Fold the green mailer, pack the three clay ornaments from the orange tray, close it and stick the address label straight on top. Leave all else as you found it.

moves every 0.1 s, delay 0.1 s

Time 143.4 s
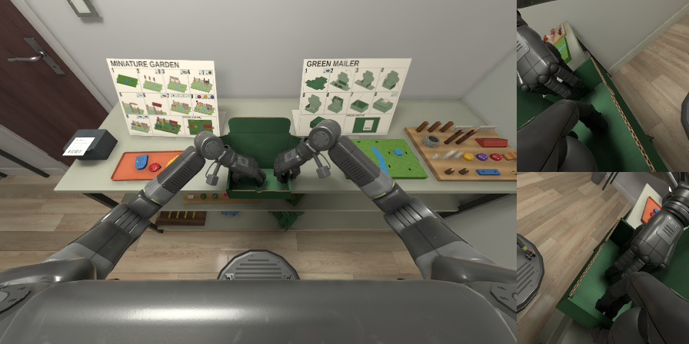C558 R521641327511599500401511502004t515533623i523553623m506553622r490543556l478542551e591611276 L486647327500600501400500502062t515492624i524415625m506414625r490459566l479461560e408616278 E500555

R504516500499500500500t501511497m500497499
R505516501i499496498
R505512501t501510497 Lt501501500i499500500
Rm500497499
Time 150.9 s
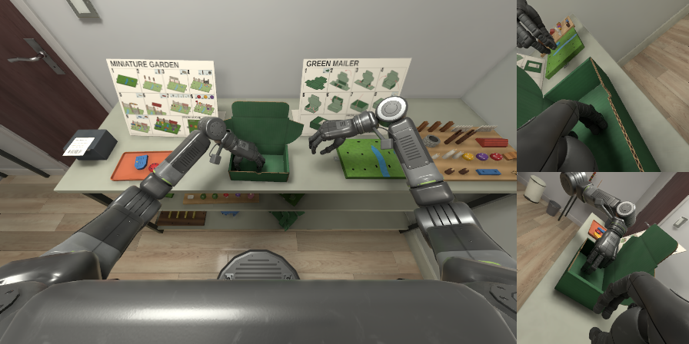C558 R551623349470595505406470515017t515531624i524563625m506563625r490540566l479539560e600604275 L485647344500600501400500501064t515494625i524415626m506415625r490459566l479461560e415611288 E500555

R509497553502506513500
R494497545502505510500
R475498529501503506500 Lt500500499
R461500512 Lt500499500
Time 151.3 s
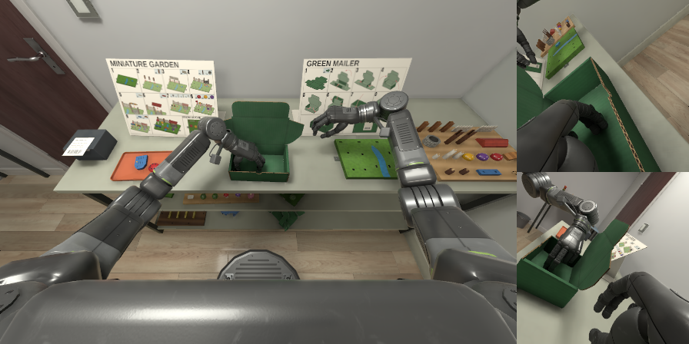C558 R550621366456589510413455520020t515529624i523565625m506564625r490540566l479539560e591601285 L486647343500600501400500502064t516494625i524415626m506415625r490459566l479461560e415611287 E500555

R455500503 Lm501493502
R466500498 Lt499499500
R483499498 Lt499499500m500493502
R496500496501504502500 Lt499499500
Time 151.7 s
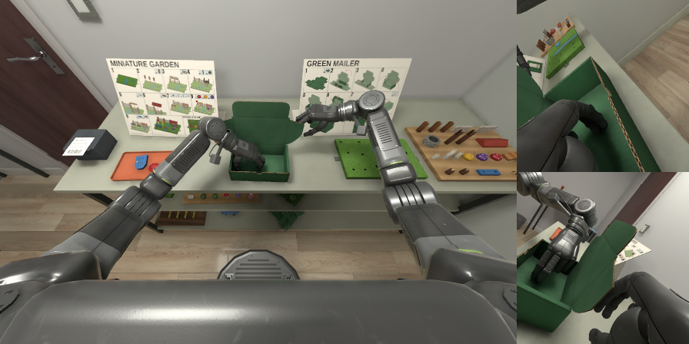C558 R536621367457590510413455520020t515529624i523565625m506564625r490540566l479539560e586604287 L486647344500600501400500501064t516493624i524414626m506414625r490459566l479461560e415611288 E500555

R499502488502511505500
R499502480503516507500 Lt499498500
R499502477503518507500
R496502479503518507500 Li500499500
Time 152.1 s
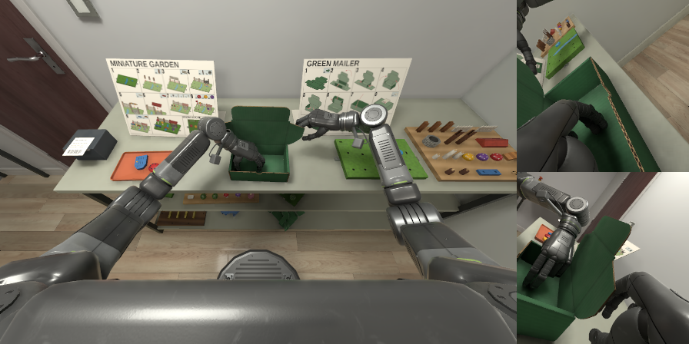C558 R536622360453585523422448535020t515529624i523565625m506564625r490540566l479539560e591614272 L486647344500600501400500501064t515493624i524414626m506414625r490459566l479461560e415611288 E500555

R492502479504517508500 Lt499498500
R486502479505517509500
R480502480506516509500i501501501 Lt499497500i499500500
R474502484507515509500
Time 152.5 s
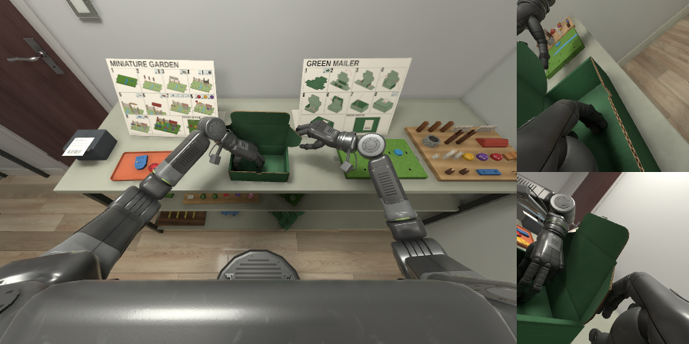C558 R531622353451577541440437549019t515529624i523562625m506564625r490540566l479539560e590624253 L485647344500600501400500501064t515493624i524414626m506415625r490459566l479461560e415611287 E500555

R470502490509514510500i502503501 Lt499497500
R468503498509512509500i502504501 Lt499497500
R469503506507510507500
R471502514505507505500i501504501 Lt499497500
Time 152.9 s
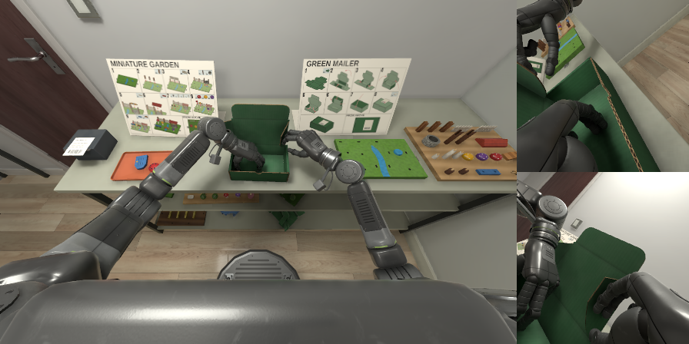C558 R519622352451565558458424550020t515529624i524564625m506564625r490540566l479539560e577632243 L486647344500600501400500501063t515492624i523414625m506414625r490459566l479461560e415611288 E500555

R473503519503504503500i501503501
R479502518502503501500i500501500m500502501
R489502510501501500500i499499499e485502505 Li500500499
R504501499500499499500i499498499
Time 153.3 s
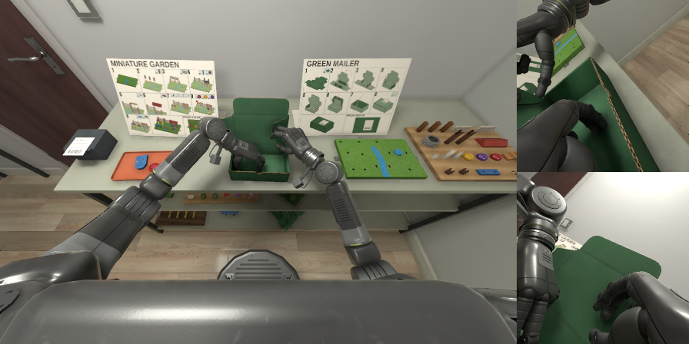C558 R511623357453561563463421549020t515529624i524566626m506563625r490540566l479539560e567634246 L486647344500600501400500501063t515492624i523414625m506414625r490459566l479461560e415611288 E500555

R518500488498498499500m500503501 Li500501500m501494502
R530500485496495497500m500503501 Lt499497500
R538499490493491494500
R539497491491489492500
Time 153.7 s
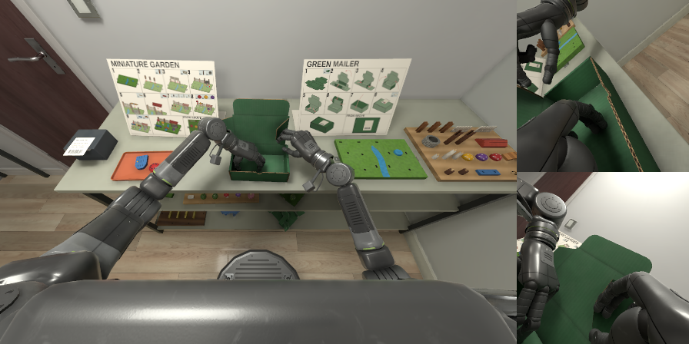C558 R522623352451567556455426550021t515529624i524565625m506566626r490540566l479539560e580631244 L486647344500600502400500501063t515492624i523414625m506414625r490459566l479461560e415612288 E500555

R533497486490489491500m500499500 L499514499498500503500
R525497480491489491500 Lm500494502
R519497476492490491500
R512498482494493493500
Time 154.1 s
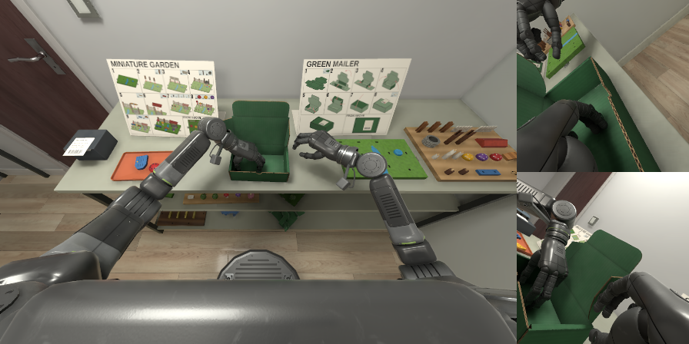C558 R534622343453579539439439551021t515529624i524565625m506565626r490540566l479539560e596622244 L486647344500600501400500501062t515492624i524415625m507414625r490459566l479461560e415612288 E500555

R505500492496496496500
R501501499 Li501500500
Li501499501
Lm500494503
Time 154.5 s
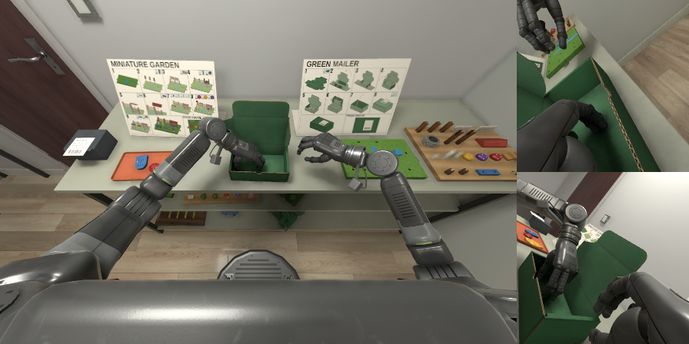C558 R535622340455582535435443550021t515529624i524565625m506565626r490540566l479539560e599620244 L486647344500600501400500501062t515491624i524415625m507414625r490459566l479461560e415611288 E500555

R499500502 L498514498
R498500500499500499500t500497500i500503500m500502499 L498512498t500496500i500502500m499500501
R493501492496500495500t500492500i500508500m500507499 L499501499499500502500t501491500i500508499m499507500
R487502484492500490500m500507500e504496505 L500487501499500500500t501488500i500511500m500512500
R480502481490500487500e500497513 L501467503499500499500t500489500i500512500m500512500
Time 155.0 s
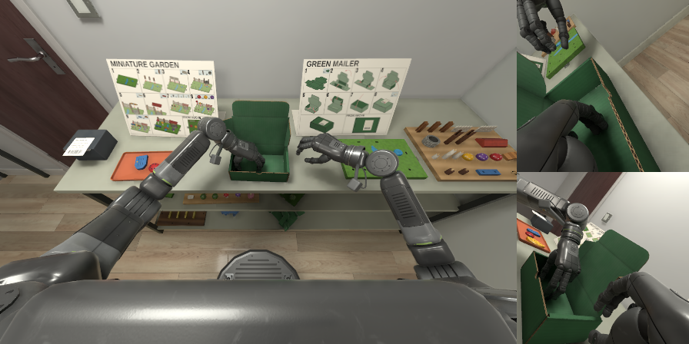C558 R533622337459586532433448553030t515524624i524570625m506570625r490540566l479539560e600619245 L485646343500600501400500501051t515485624i524420625m506418626r490459566l479461560e414611287 E500555

R473501482489500486500e493499523 L499452503t500490500i500512500m500512500
R462501490490500486500e480503537 L490451501500500499500t500491500i500506500m500506500
R452503499490500486500e466505549 L478458501500499497500t500498500i500505500m500506500
R451507509490500486500e457502553 L463476502500499494500t500497500i500503500m500504500
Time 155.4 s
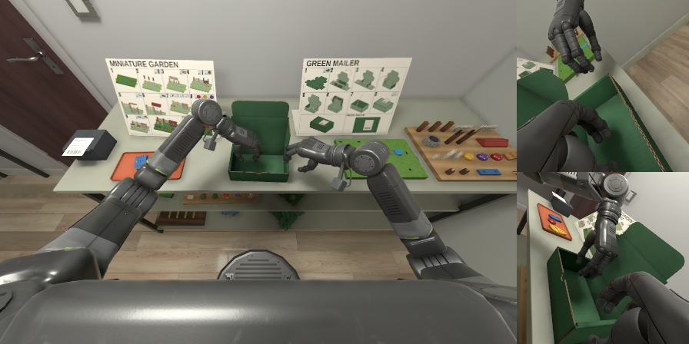C558 R521624331477596518424471559036t515521624i524573625m506573625r490540566l479539560e592620259 L483628344503600501400503501026t515473624i524433626m506431626r490459566l479461560e411605292 E500555

R455512516489500486500 L450490503500499492500t501491498i499507499m500507498r500500499l500500499
R467522523491500488500 L445498502500499492500t500499500i500501500m500502500r499500500l500499500
R480532526493500491500 L446498502500498492500t500501500
R492541517496500495500 L448498502500498492500r500500501l500500501
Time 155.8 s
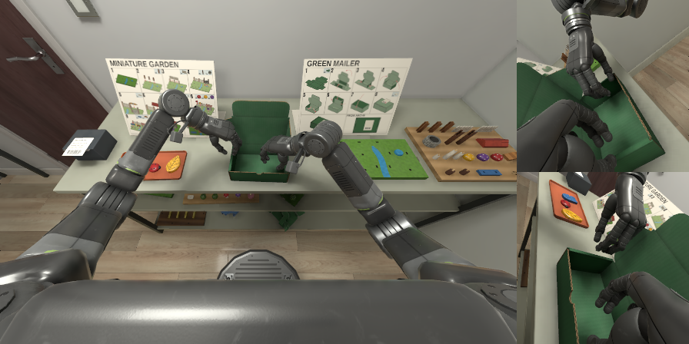C558 R506632338496600503421495561036t515521624i524573625m506573625r490540566l479539560e577618276 L464624346514599501401514499017t515469624i523437625m506437625r490460566l478461559e399605283 E500555

R499545507499500498500 L449498501500499492500m500499500
R502539500499500498500 L455498501500499493500
R502526498499500498500 L465498501500499495500
R502514498499500498500 L481499500
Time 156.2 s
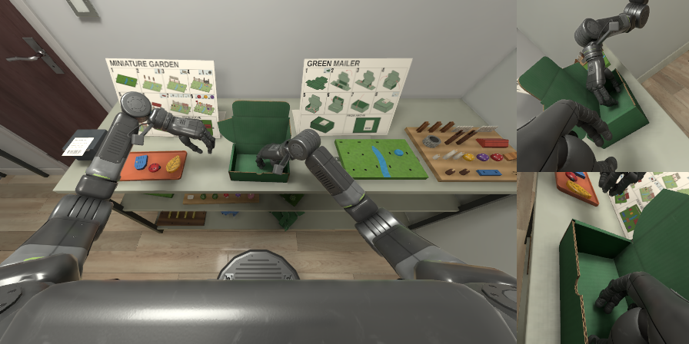C558 R504647342500600500421501562036t515520624i524571625m506571625r490540566l479539560e574621274 L444623347525597501403525497021t515471624i524436626m506435625r490460566l478461560e391603278 E500555

L494500501
hold
Ri500502501m500503501
Rt501502500
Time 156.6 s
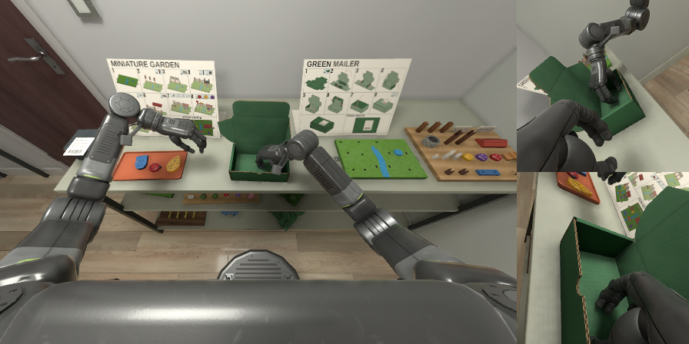C558 R504647343501600500421501562036t514520624i524571625m506571625r490540566l479539560e574621275 L440623347526597501403526497021t515471624i524436626m506435625r490460566l478461560e390603278 E500555

Ri500503501
Rm501504501 L501500502
Rt502503501i500503502 L502500503
hold
Ri500504502
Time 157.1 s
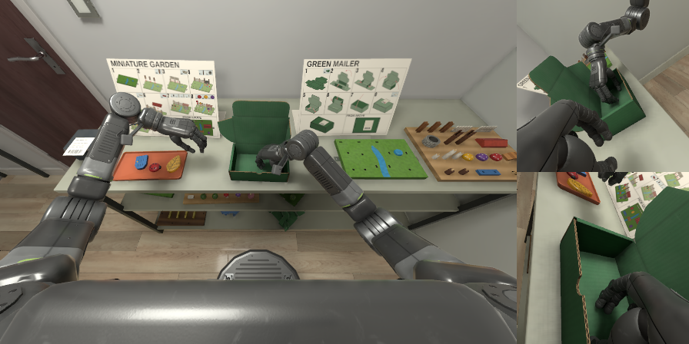C558 R504647343501600500421501562037t514520624i524571625m507573625r490540566l479539560e574621275 L441623348526597501403526497021t515471624i524436626m506435625r490460566l478461560e391603279 E500555

Rt502503500m500502501
Ri500505501
L501500507500500499500
Rt502504500i500506501 L500499522500500496500
Rm499500501 L500498536500500494500
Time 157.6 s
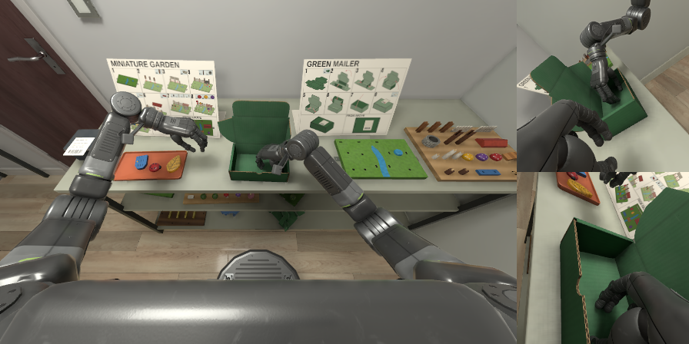C558 R504647343501600500421500561037t514521625i523571626m507574626r490540566l479539560e574621275 L441623352528596501404528497021t515471624i524436626m506435625r490460566l478461560e393602282 E500555

L500498544500500493500
Rt503504499i501506500 L501498545500500493500
Ri501507500 L502498540500499494500
Rm500499500 L503498536501499495500
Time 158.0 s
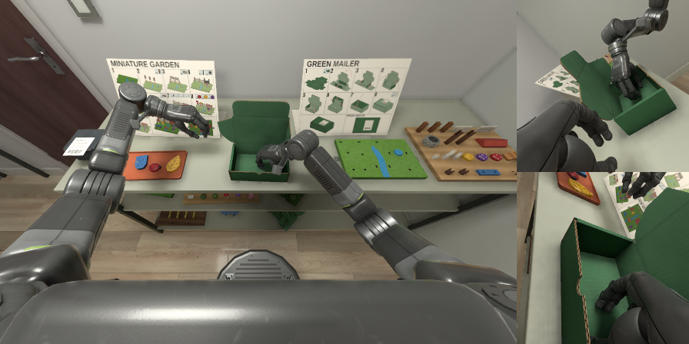C558 R504647342501600500421501561038t514520624i523572625m506574625r490540566l479539560e574621275 L442622369538592501408538496021t515471624i524436626m506435625r490460566l478461560e404593296 E500555

L514499525501500496500
Ri501506501 L530499512
Rt502504500i500503501 L540500503500499499500
Rt501508499i500499500m499497500r500500498l500500498 L542500497500499500500
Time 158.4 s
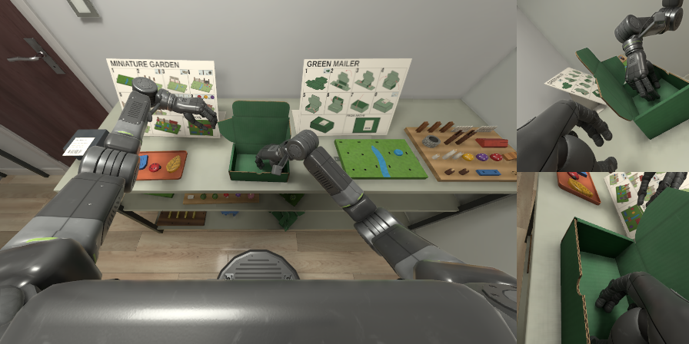C558 R504647342501600500421501561038t515520624i524572625m507574625r490540566l479539560e574621275 L452621375542591501409542496021t515471624i524436626m506435625r490460566l478461560e412590302 E500555

Rt501510499i499497500m499496499r500500497l501500497 L530500496
Rr500500497
Rt501509499r500500497l501501497 L499501493500496498500
Rt501508499i500497500r500500497 L494500483501490496500
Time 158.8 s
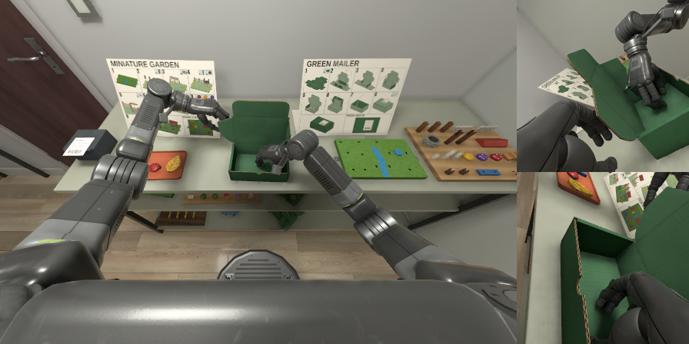C558 R504647342501600499421501561036t514520624i524572625m506570624r490540563l479539556e574621275 L460621373542591503410542494021t515471624i524435626m506435625r490460566l478461560e412596299 E500555

Rt501507499r500500497l500500498 L494501478501485494500
Rt501506499i500498500m500501500r500501497l500500498 L498501479501483493500
L501501482502483493500
Rm500501501r500502499l500501500 L502501484503483492500
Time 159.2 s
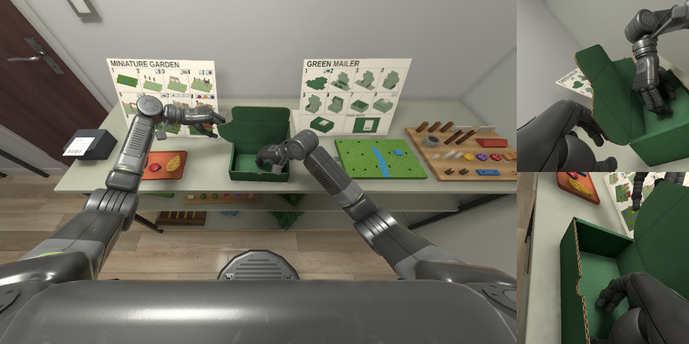C558 R504647342501600499421501562036t514520624i524572625m506571624r490541559l479540554e574621275 L458622365548586515417550475021t515471624i524436626m506435625r490460566l478461560e404611282 E500555

Rt501507499 L506501483503483492500
Rt501509499i499497500m500499500l500501500 L510501482503484492500
Rr499500499l500500499 L516501481505485491500e501523459
Rl500500499 L521502480506485491500
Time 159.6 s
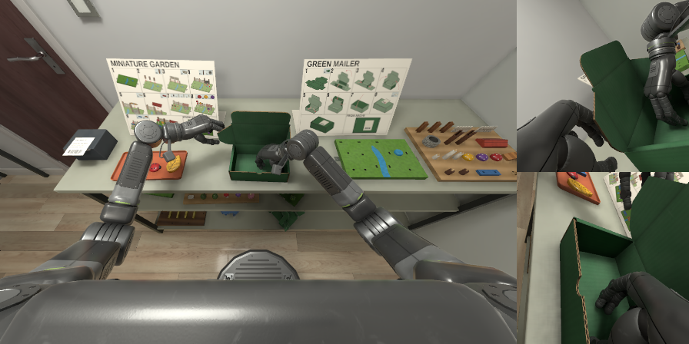C558 R504647342501600499421501562036t514520624i524572625m506571624r490542559l478541554e574621275 L462622358552579532432561459020t515471624i523438625m506435625r490460566l478461560e402621264 E500555

Ri500498500l500500499 L527502484507486490500i501496500
L531502490508487490500
Rt501505499 L532503499507489491500i501495501
Rt501502500i500499500m500501500l501500500 L532504506506491493500i501495501
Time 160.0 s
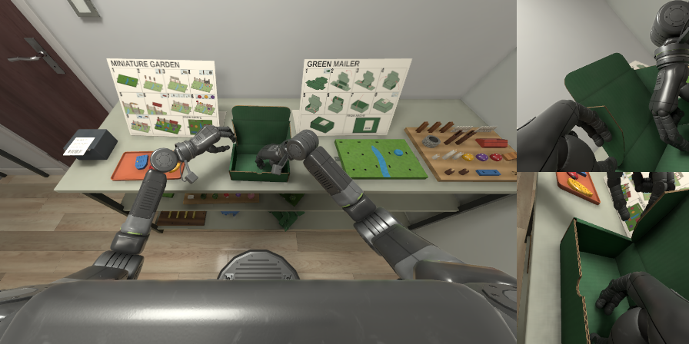C558 R504647343501600500421501562031t515525623i524572624m506570624r490542558l478541553e574621275 L472622354554567550451574454020t515471624i523436625m506436625r490460566l478461560e411630251 E500555

Rt501500501i500499501r500500501l501500501 L530503513505494496500i501496501
Ri500500501r500500502l501499502 L528504517503496498500
Rt501499501r500500503 L519502514502498499500i500501500m500498500
Rt501498501r500499503l500499502 Li500502500m500497501
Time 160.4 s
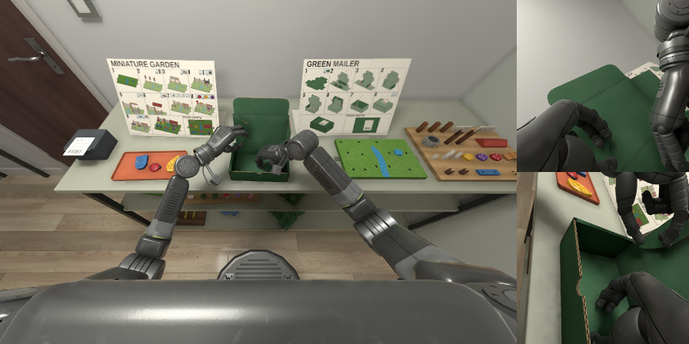C558 R504647343500600500421500562031t515525624i524572625m506571624r490541560l479540555e574621275 L482623359554562558458579455021t515471624i524433626m506438624r490460566l478461560e421633252 E500555

Rm500501501l500500502 L493500497499501501500i499502500m500496501
Rr500500502 L480500488497503502500
Rt500497500r500500502l501500502 L468499489496506504500i500501500m500497501e471493495
L461498495494509506500
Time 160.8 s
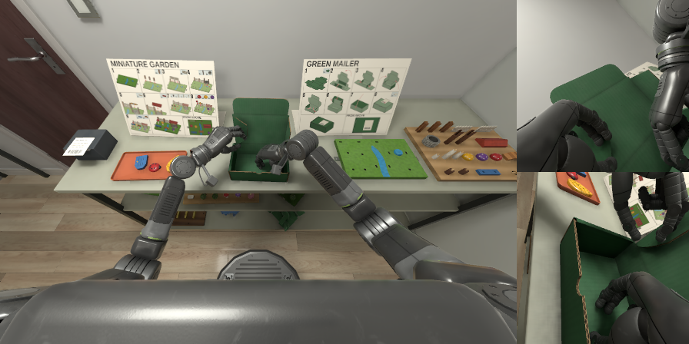C558 R504647343501600500421501562031t515525624i524572625m506571625r490541563l479540557e574621275 L475623355554565554454576455022t515471624i524435626m506434625r490460566l478461560e414632250 E500555

L462497493492511509500
Rr500500501 L468496487491512510500m500501500
Rl500500501 L474496481491511510500m500502500
Rt500498501i500501501 L480497478492510510500
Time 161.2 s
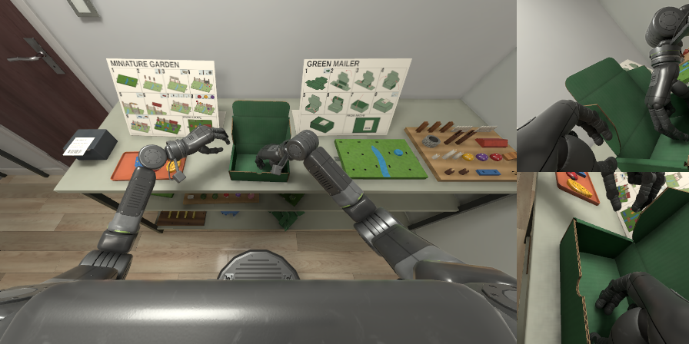C558 R504647343500600500421500562031t515524623i524571625m506571625r490541564l479540558e574621275 L461621349552577537437564455022t515471624i524435625m506434626r490460566l478461560e398624253 E500555

L489499484495506507500
L496499494498503503500
hold
hold
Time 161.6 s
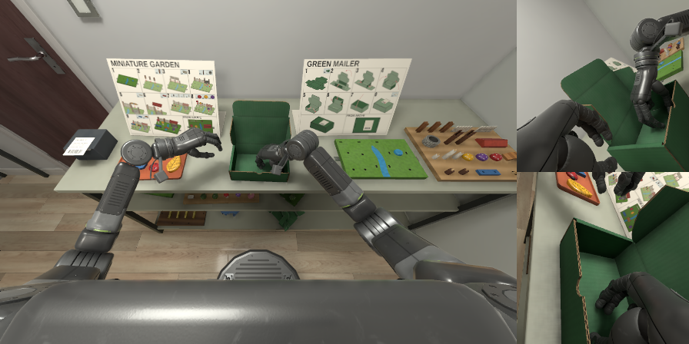C558 R504647343500600500421500562031t515525624i523571625m506571625r490541564l479539559e574621275 L457621344549582531430558457021t515471624i524435625m506435626r490460566l478461560e393620253 E500555

hold
hold
R503499498500500500500 L508501487501499498500t500504501i500496500m500496500
R503483497501500501500 L515501471502498496500t500510501i500490500m500490500
R503462495502500503500 L520500460503498495500t500514500i500485500m500485500
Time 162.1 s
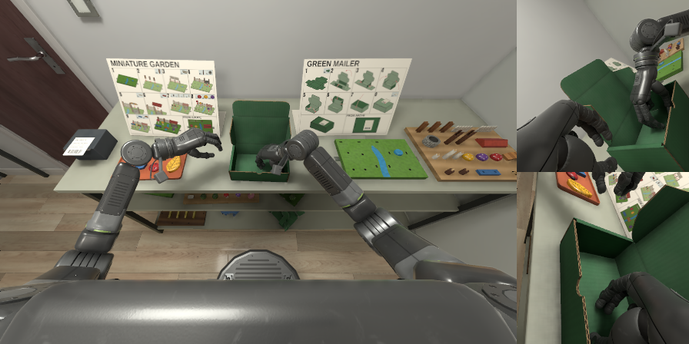C558 R504646341500600500421500562034t515523624i524572626m506572625r490541564l479539559e575620274 L459622340550581531432559457026t515473625i524433626m506433626r490460566l478461560e393622246 E500555

R505450489503500504500t500498500r500500501l500500501 L520499456504498495500t500517500i500484500m500484500
R510455478505500507500 L519500459504498495500
R516468468508500511500r500499501 L515500469503498496500
R520481470510499514500 L509500483
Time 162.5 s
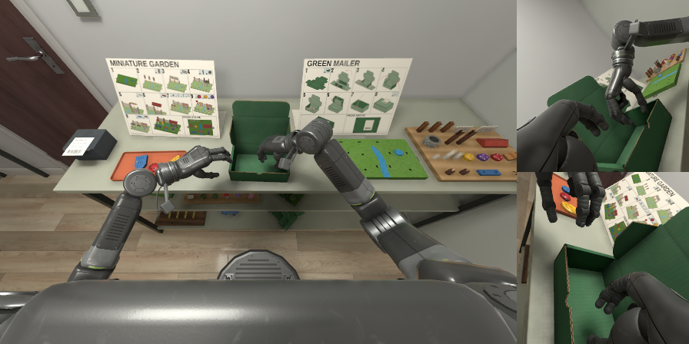C558 R507628336492599506422490561035t514521624i524572626m506572625r490541565l478539559e583620270 L467621324555575537438566458060t515491625i524416626m506416626r490460566l478461560e396625229 E500555

R520490477511498515500 L504500494
R519495484511498516500e525507449
R518497486511499516500i500501500e523504448
R518498487511499516500e523498450
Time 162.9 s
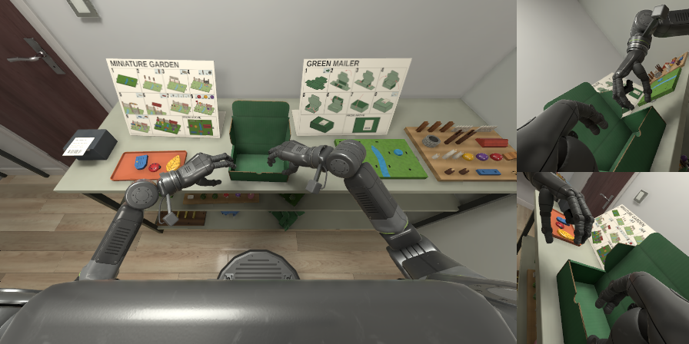C558 R514623327470593522426463556036t514521624i524572626m506572625r490540566l478539560e594622249 L468621321555574538439567458062t515492625i524415626m506415626r490460566l478461560e395625228 E500555

R517498487511498515500e522493453
R517498487511498516500
R517499488511499515500
R511500494507500509500
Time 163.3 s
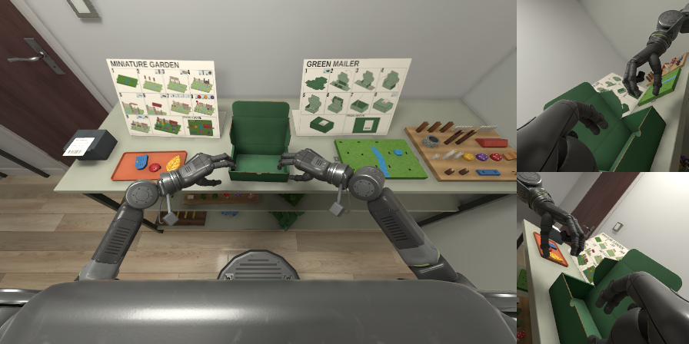C558 R520622321450579536436438546036t514521624i524573626m506572625r490540566l478539560e602618231 L468622321555574538439567458062t515493625i524415626m506415626r490460566l478461560e395625228 E500555

hold
hold
hold
R500500501
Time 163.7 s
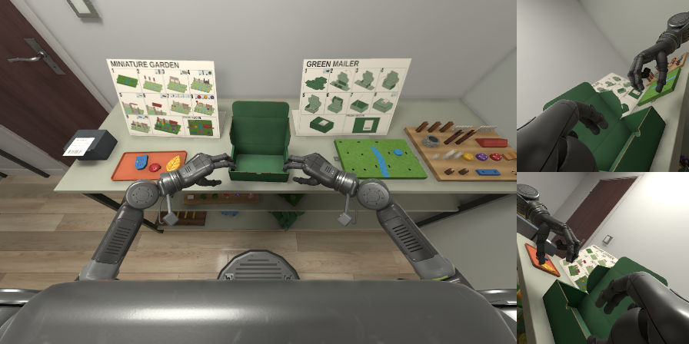C558 R522622321446574539439433543036t514521624i524573626m506572625r490540566l478539560e603618229 L468622321555574538439567458062t515493625i524415626m506415626r490460566l478461560e395625228 E500555

hold
hold
L499500501
hold
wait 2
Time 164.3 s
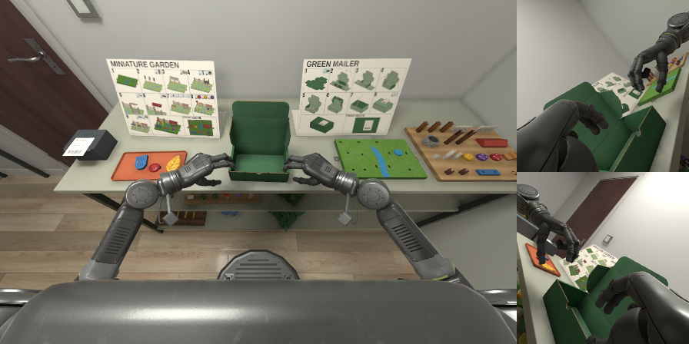C558 R522622321446575539439433543036t514521624i524573626m506572625r490540566l478539560e603618229 L468622321555574538439567458062t515493625i524415626m506415626r490460566l478461560e395625228 E500555

B501504498
B504516493
B508529487
L494501502 B510534484
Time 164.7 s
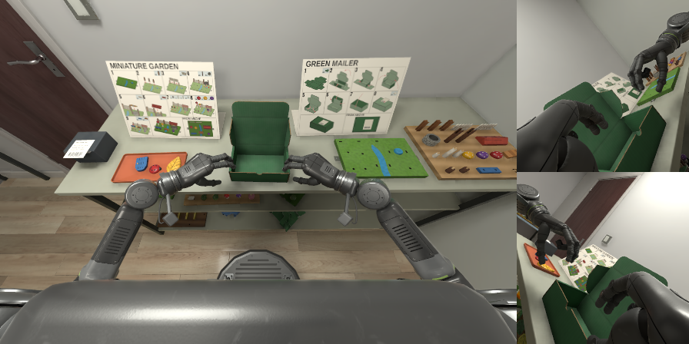C558 R520622321445574539440433543036t514521624i524573626m506572625r490540566l478539560e600618230 L466621321555575538438567458062t515492625i524415626m506415626r490460566l478461560e392625229 E500555

B509528487
B505515494
R507501499500500501500
hold
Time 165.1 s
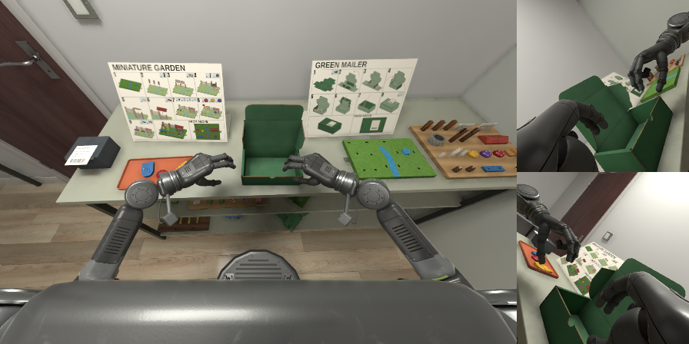C558 R523622320446575539439434543036t514521624i524573626m506572625r490540566l478539560e606618228 L469622321555574538439567458062t515493625i524415626m506415626r490460566l478461560e398625227 E500555

hold
hold
hold
R497499502
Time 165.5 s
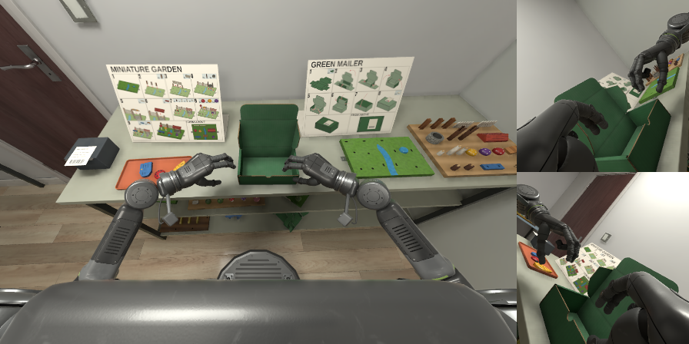C558 R522622320446574539439433543036t514521624i524573626m506572625r490540566l478539560e603618229 L468622321555574538439567458062t515492625i524415626m506415626r490460566l478461560e395625228 E500555

hold
hold
hold
hold
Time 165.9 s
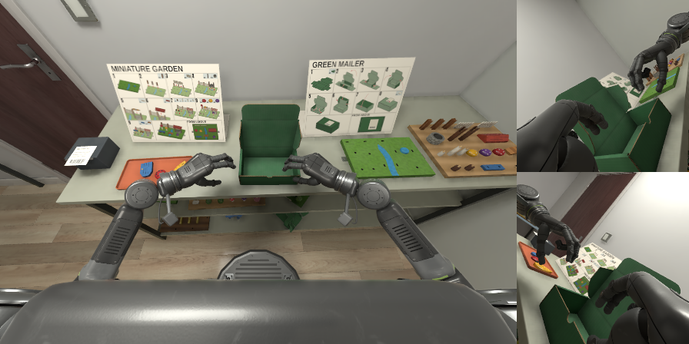C558 R522622321446574539439433543036t514521624i524573626m506572625r490540566l478539560e603618229 L468622321555574538439567458062t515492625i524415626m506415626r490460566l478461560e395625228 E500555

Li499499500
Lt500504500i498494501m499509498
Lt500511500i495487500m499528483
Lt500516499i494484499m499536465
Lt500515498i494487498m501528455
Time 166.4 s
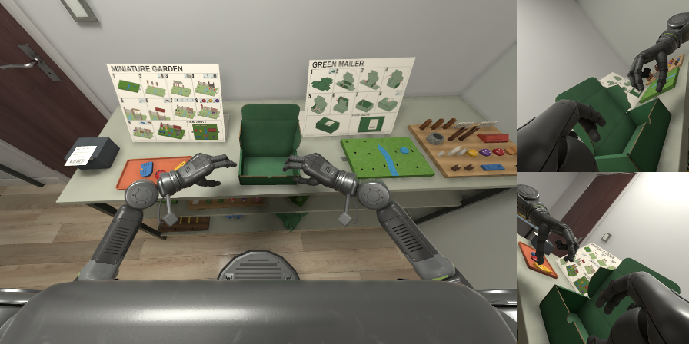C558 R522622321446574539439433543036t514521624i524573626m506572625r490540566l478539560e603618229 L468622321555574538439567458066t515503625i519401626m505444607r490460566l478461560e395625228 E500555

Li498493498m501513469
Li498498499m501503485
Lm500501495
Lm500500498
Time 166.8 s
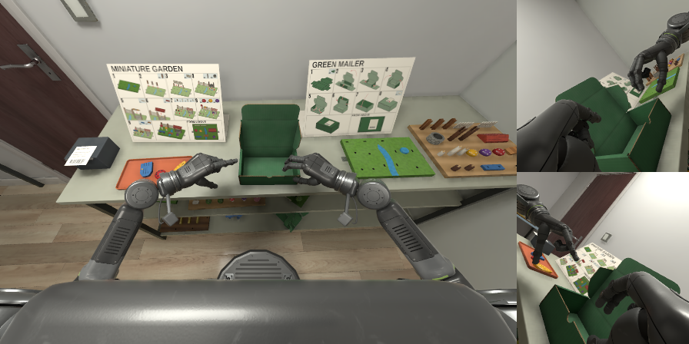C558 R522622321446574539439433543036t514521624i524573626m506572625r490540566l478539560e603618229 L468622321555574538439567458070t515512623i516397625m506456575r490460566l478461560e395625228 E500555

hold
L493499503498499502500t500491502i499505501
L478497506494496505500t500485502i499511501
L465496510491494509500t500486499i500511500
L458495512489492511500t500490495
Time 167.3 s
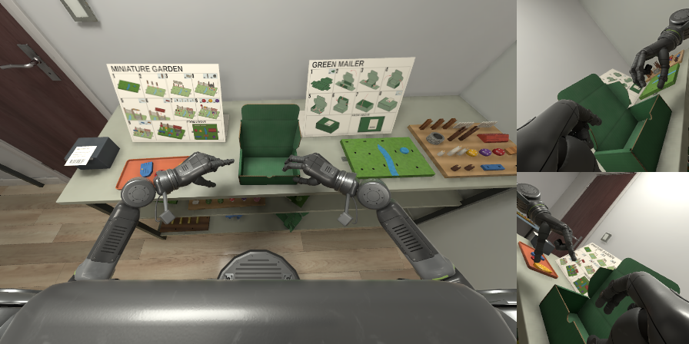C558 R522622321446574539439433543036t514521624i524573626m506572625r490540566l478539560e603618229 L461621322550579536437561452054t515501625i515407627m506456574r490460566l478461560e390621230 E500555

L455495513488491512500t500492490i500507490
L454495513488492512500t500495493i500507489e476479516
L454495514487492512500t500497494i500503492
L456495513487492511500t500497495i500502495
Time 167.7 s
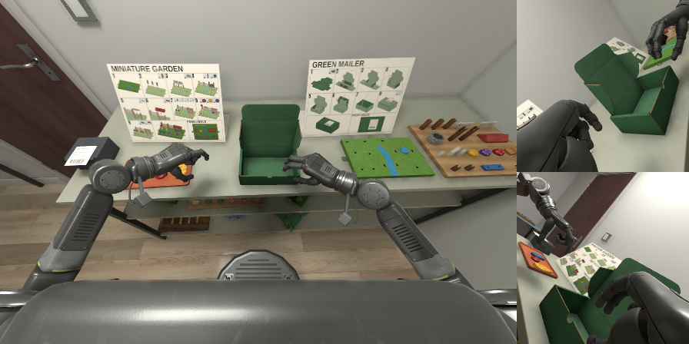C558 R522622320446574539439433543036t514521624i524573626m506572625r490540566l478539560e603618229 L442620327532591526435541436038t515490616i515417616m506456574r490460566l478461560e379612237 E500555

L454495514488491512500t500495497i500504500m500500499r500500499l501500499
L454497513488491512500t500498497i500501498m501500500r500501500l501500500
L453500513488492512500t500498499i500502500m500500499r500500499l500500499
L452505513489493511500t500495499i501505499m500500498r500500498l500500498
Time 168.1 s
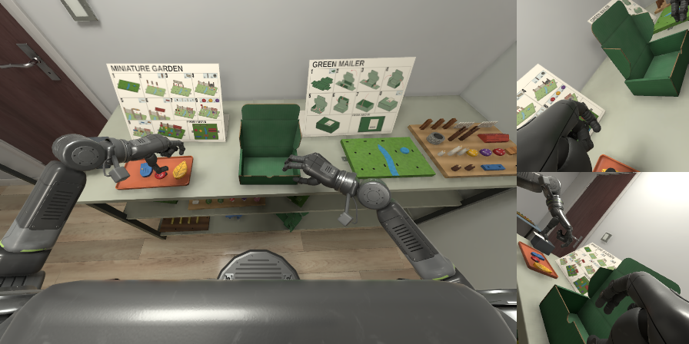C558 R522622320446574539439433543036t514521624i524573626m506572625r490540566l478539560e603618229 L422619332513599511439517423033t515486612i515419614m507456574r490460566l479461560e371601244 E500555

L453513511491494509500t500492499i501509499m500500497r500500497l501500497
L455523508494496507500t500494499i501506499m500500497r500500497
L462529505497498504500t500505499i499495498m500500502r500500502l500500502
L470529503r500500502l500500502
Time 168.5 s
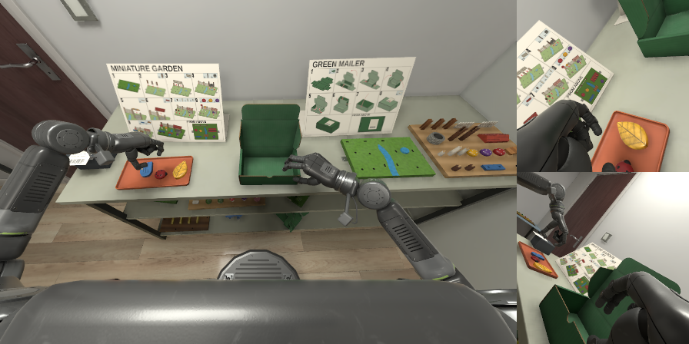C558 R522622320446574539439433543036t514521624i524573626m506572625r490540566l478539560e603618229 L402626336501600500444501417023t515480610i516427613m506456571r490460563l479461557e369597244 E500555

L481522502m500500503r500500502
L491511501r500500501l500500501
L499502501
hold
